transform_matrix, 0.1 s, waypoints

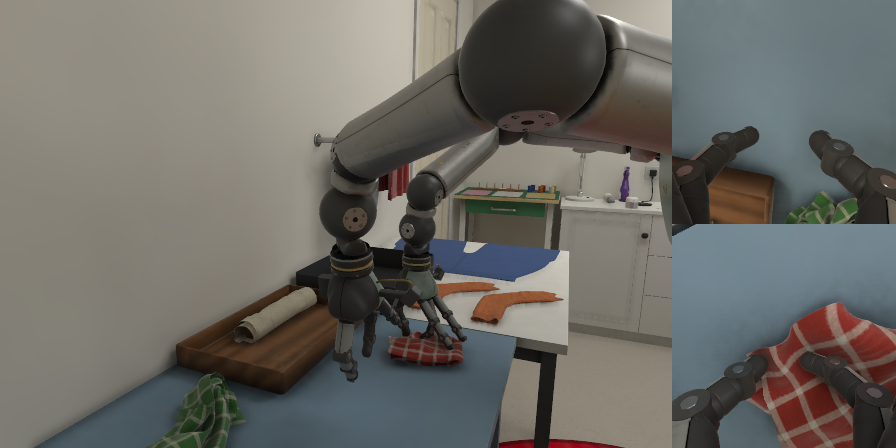R 556 -75 19, -1 0 -100, -96 29 1, 25, tips 0 -22 145, 23 102 129, 0 21 146, -23 99 132. L 541 268 117, 0 -17 -98, -1 98 -17, 40, tips 0 30 145, 23 -103 129, 0 -28 147, -23 -102 129. Camera 283 869 448, 43 -88 -19, -90 -44 0
right matrix: -0.291 -0.957 -0.006 0.556 -0.957 0.291 0.000 -0.075 0.001 0.005 -1.000 0.019; gripper: 0.025; thumb: 0.000 -0.022 0.145; index: 0.023 0.102 0.129; middle: 0.000 0.021 0.146; ring: -0.023 0.099 0.132
left matrix: -1.000 -0.008 -0.002 0.541 -0.007 0.985 -0.174 0.268 0.003 -0.174 -0.985 0.117; gripper: 0.040; thumb: 0.000 0.030 0.145; index: 0.023 -0.103 0.129; middle: 0.000 -0.028 0.147; ring: -0.023 -0.102 0.129

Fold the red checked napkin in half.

right matrix: -0.292 -0.956 -0.002 0.553 -0.956 0.292 -0.005 -0.074 0.006 0.000 -1.000 0.016; gripper: 0.017; thumb: 0.000 -0.016 0.145; middle: 0.000 0.017 0.147; ring: -0.023 0.102 0.129
left matrix: -1.000 -0.007 0.001 0.541 -0.007 0.983 -0.181 0.268 0.001 -0.181 -0.983 0.117; gripper: 0.041; index: 0.023 -0.103 0.130; middle: 0.000 -0.029 0.147; ring: -0.023 -0.103 0.129
